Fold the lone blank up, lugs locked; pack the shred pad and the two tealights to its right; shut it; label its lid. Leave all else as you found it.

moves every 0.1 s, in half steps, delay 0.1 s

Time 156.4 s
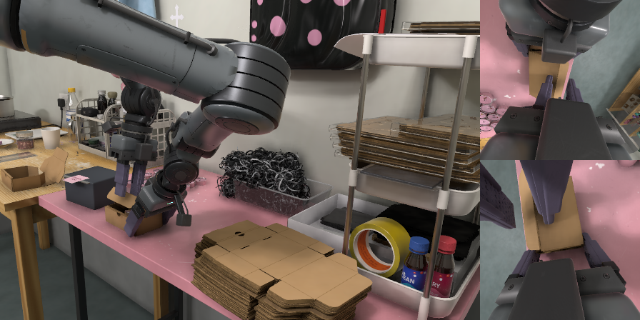C515 R450601466456582537565500576084e505512377 L440583467490599489435485425030e387480503

L500508502528500475500
L502508502526500475500
L502506502526500477500
L502506502528500477500
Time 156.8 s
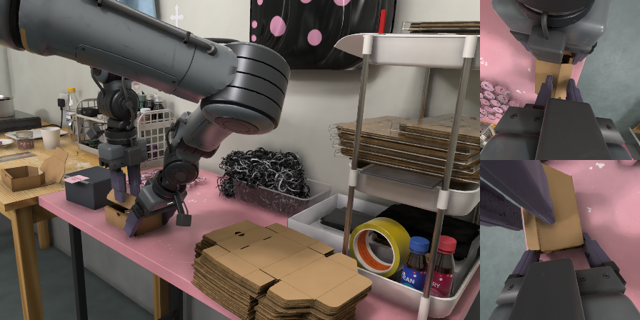C515 R450601466456582537565500576084e505512377 L440584468506600507435509424030e387478503

L500508502528500477500
L502512504526500477500
L505516506519500484500
L507514507502500498500
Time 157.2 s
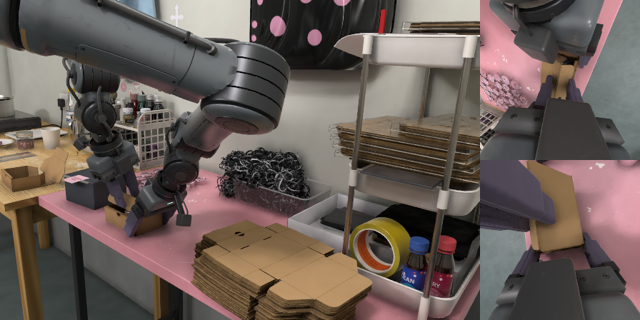C515 R450601466456582537565500576084e505512377 L441587468522594526439534429030e390479500

R500500500500500498497 L507510509487500511500
R500500502500500498509 L505508508489500511500
R500500500500500500490 L502508500e502500498
R500500498 L499508494491500507500e496498502
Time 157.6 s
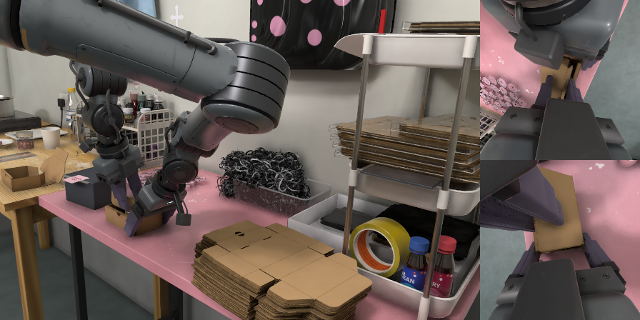C515 R450601466457582537565500576083e505512377 L442589470518596521437528427030e390481501

L500506496483500512500
L500502502489500509500
R500500502500500500503
L500502498498500500500
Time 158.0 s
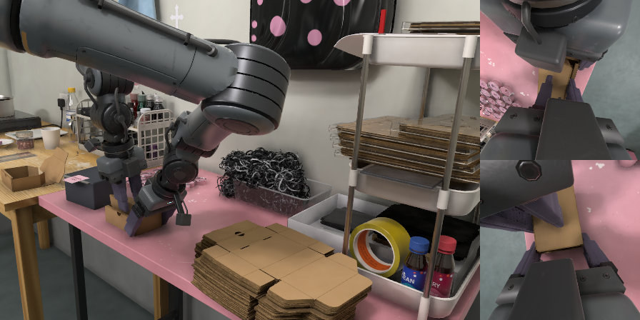C515 R450601466457582537565500576080e505512377 L442590469512598514436519425030e388481502

hold
hold
hold
hold
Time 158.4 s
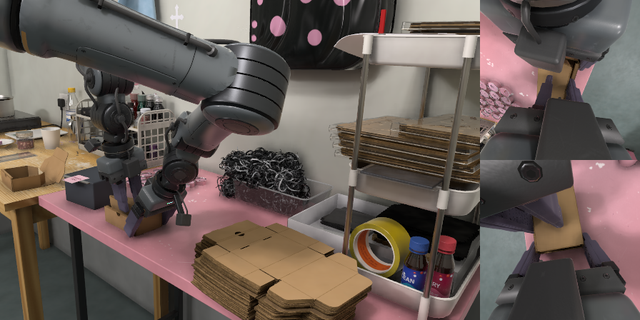C515 R450601466457582537565500576084e505512377 L442590469512598513436518425030e388481502

hold
hold
hold
hold
